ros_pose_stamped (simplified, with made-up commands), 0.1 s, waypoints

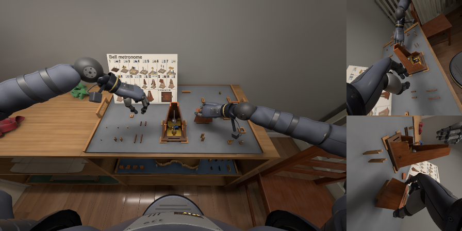R 564 -174 910, 68 0 -73, 0 100 0, 59, tips 15 -4 124, 15 96 126, 6 44 74, -10 40 66, -21 40 59. L 475 147 1027, 0 0 -100, -26 97 0, 13, tips 15 -33 124, 24 -60 125, 6 -61 126, -10 -40 66, -22 -39 60. Base. Head 0 50. Camera 127 0 1411, 64 0 -77, 0 -100 0
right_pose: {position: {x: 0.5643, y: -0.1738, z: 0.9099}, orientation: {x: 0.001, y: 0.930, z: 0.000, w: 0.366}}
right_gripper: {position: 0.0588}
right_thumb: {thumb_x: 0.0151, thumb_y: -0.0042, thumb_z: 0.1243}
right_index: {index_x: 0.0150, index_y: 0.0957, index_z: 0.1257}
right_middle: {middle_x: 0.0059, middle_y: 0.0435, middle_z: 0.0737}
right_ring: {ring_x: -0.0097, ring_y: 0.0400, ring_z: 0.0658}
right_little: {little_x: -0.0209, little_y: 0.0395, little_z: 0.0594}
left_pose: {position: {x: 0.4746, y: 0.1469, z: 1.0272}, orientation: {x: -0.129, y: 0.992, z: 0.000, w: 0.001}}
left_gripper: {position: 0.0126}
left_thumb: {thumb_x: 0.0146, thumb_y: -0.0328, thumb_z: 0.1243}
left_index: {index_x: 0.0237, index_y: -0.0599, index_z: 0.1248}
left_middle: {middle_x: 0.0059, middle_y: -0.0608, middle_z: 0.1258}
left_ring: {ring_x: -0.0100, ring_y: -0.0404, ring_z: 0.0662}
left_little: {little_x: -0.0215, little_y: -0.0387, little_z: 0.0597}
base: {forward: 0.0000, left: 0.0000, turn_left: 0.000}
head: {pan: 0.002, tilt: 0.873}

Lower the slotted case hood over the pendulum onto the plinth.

right_pose: {position: {x: 0.5643, y: -0.1737, z: 0.9118}, orientation: {x: 0.006, y: 0.930, z: -0.002, w: 0.366}}
right_gripper: {position: 0.0425}
right_thumb: {thumb_x: 0.0162, thumb_y: 0.0346, thumb_z: 0.1245}
right_index: {index_x: 0.0179, index_y: 0.0563, index_z: 0.1223}
right_middle: {middle_x: 0.0064, middle_y: 0.0435, middle_z: 0.0685}
right_ring: {ring_x: -0.0096, ring_y: 0.0399, ring_z: 0.0606}
right_little: {little_x: -0.0210, little_y: 0.0395, little_z: 0.0561}
left_pose: {position: {x: 0.4741, y: 0.1473, z: 1.0272}, orientation: {x: -0.128, y: 0.992, z: -0.001, w: 0.003}}
left_gripper: {position: 0.0123}
left_thumb: {thumb_x: 0.0143, thumb_y: -0.0332, thumb_z: 0.1243}
left_index: {index_x: 0.0237, index_y: -0.0598, index_z: 0.1248}
left_middle: {middle_x: 0.0060, middle_y: -0.0608, middle_z: 0.1258}
left_ring: {ring_x: -0.0101, ring_y: -0.0406, ring_z: 0.0654}
left_little: {little_x: -0.0211, little_y: -0.0392, little_z: 0.0593}
head: {pan: 0.004, tilt: 0.872}
